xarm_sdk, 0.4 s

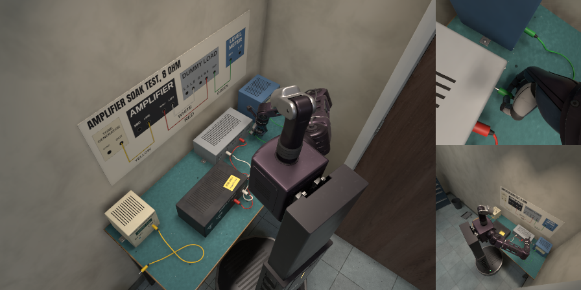R 471 -288 38, 11 57 -82, 10 -82 -56, 1, tips 15 29 90, 16 47 91, 6 38 53, -9 36 47, -18 35 43. Base. Camera -248 457 1234, 51 -37 -78, -60 -80 -2
arm.set_servo_cartesian([470.7, -288.1, 38.3, -145.6, -8.6, 1.2])
arm.set_gripper_position(10)
arm.move_thumb(14.7, 28.8, 89.7)
arm.move_index(15.9, 46.8, 91.3)
arm.move_middle(5.6, 38.0, 52.5)
arm.move_ring(-8.8, 35.7, 47.0)
arm.move_little(-18.3, 35.0, 42.5)
base.move(0.0, 0.0, 0.0)

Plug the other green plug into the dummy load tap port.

arm.set_servo_cartesian([473.9, -286.9, 38.8, -145.6, -8.8, 1.2])
arm.set_gripper_position(0)
arm.move_thumb(17.4, 44.8, 80.6)
arm.move_index(18.6, 32.1, 81.5)
arm.move_middle(5.6, 38.0, 52.4)
arm.move_ring(-8.6, 35.4, 47.2)
arm.move_little(-18.0, 34.9, 42.4)
base.move(0.1, 0.1, 0.0)
